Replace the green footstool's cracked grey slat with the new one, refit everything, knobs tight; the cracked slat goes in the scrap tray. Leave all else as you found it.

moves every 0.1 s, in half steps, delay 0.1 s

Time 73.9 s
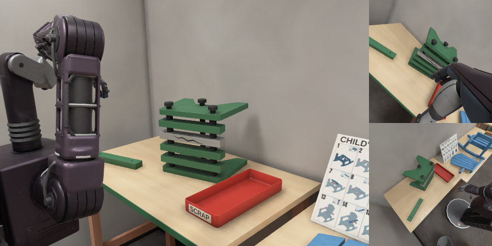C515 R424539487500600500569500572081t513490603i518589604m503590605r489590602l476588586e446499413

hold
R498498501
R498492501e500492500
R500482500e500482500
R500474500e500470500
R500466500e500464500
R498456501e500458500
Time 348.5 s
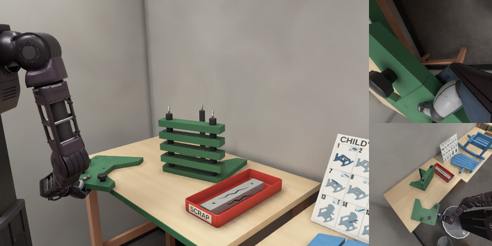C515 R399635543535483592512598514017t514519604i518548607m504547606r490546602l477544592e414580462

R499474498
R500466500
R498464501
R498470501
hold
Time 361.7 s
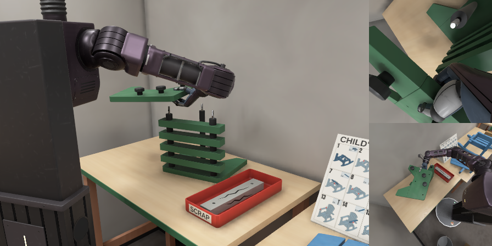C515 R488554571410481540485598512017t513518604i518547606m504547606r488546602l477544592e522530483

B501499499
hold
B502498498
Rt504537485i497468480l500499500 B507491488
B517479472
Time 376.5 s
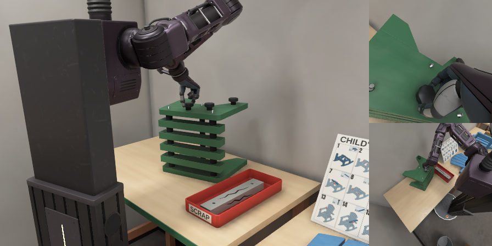C515 R501561557495600496577507564018t513519604i513561605m505536561r492534554l483533549e532477513

R497496499t501514497i501486497m500500497r500500498l501500498
R497492499r500500498
R497486499m500500497r500500498l500500498
R497480499
R497482499m500500497r500500498l500500498
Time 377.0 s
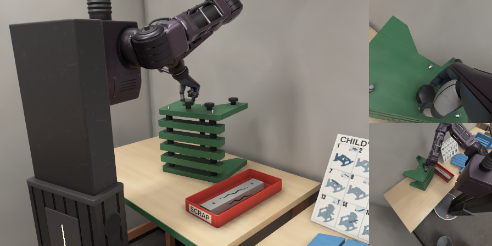C515 R501559557495600496577507564017t513519604i513560605m505536557r492534551l483533546e532476513

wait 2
Rm500501498r500501498l500501499
hold
R492498503499498498500
R474494511499476498500
R451492524500452500500r499501499l500501499e487490509
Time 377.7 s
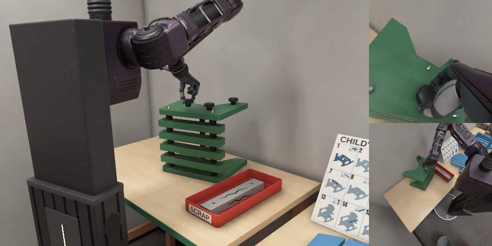C515 R501558557495600496576507564017t513519604i513560605m505537553r492534548l482534544e532474512

R434492531502436499500e485492513
R429494535502430499500e484496516
R434498531502434499500e487500514
R447500525500444500500e488498511
R463506516501462502500
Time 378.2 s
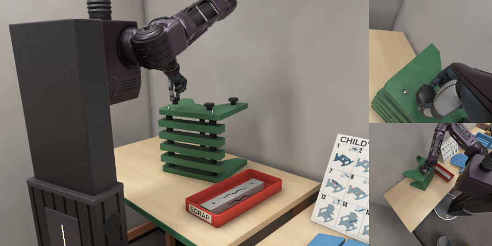C515 R487556564499600494535506593017t513519604i513560605m505537553r491535547l482535543e528473516

R477510509501478502500
R488510504501490502500
R496504501500496500500
hold
hold
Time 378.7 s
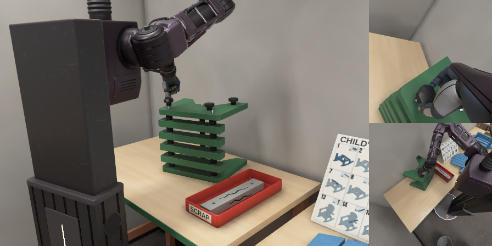C515 R482558566499600494516506599017t513519604i513560605m505537553r491535547l482535543e527475517

hold
R497498499
R496498501500502500500
hold
R496504501
R497510499
R497512499
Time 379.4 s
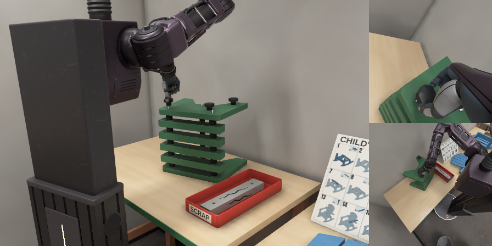C515 R481558566499600494517506598017t513519604i513560605m505537553r491535547l482535543e527475518

R497510499
hold
Rt500514497r500501499
hold
hold
hold
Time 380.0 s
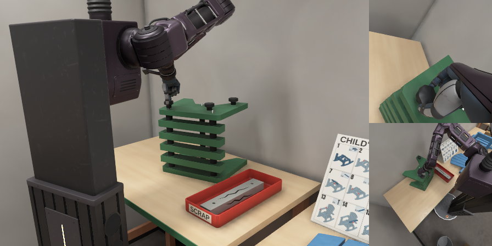C515 R481560566499600494517506598018t512519604i512560605m505537553r491536547l482535543e527476518

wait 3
R498498501499512498500
R498496504497528499500
R498496504498552501500e483514521
R498496501500570500500
R498498501500580500500e456504535
